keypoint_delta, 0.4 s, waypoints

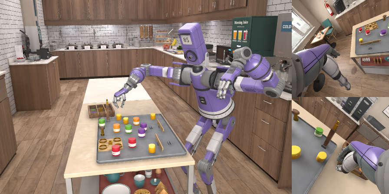R -200 549 1744, -4 100 -2, -98 -4 -22, 15, tips 15 32 125, 24 62 125, 6 62 125, -10 40 66. L 401 332 1229, 0 100 0, 75 0 66, 96, tips 15 12 123, 21 -106 124, 4 -106 125, -13 -107 122. Base. Camera 632, 0 27 96, 100 2 0

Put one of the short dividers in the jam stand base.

R626496416510499502501501501t500500500i500501500m500500500r500500500 L500500500 B500500500
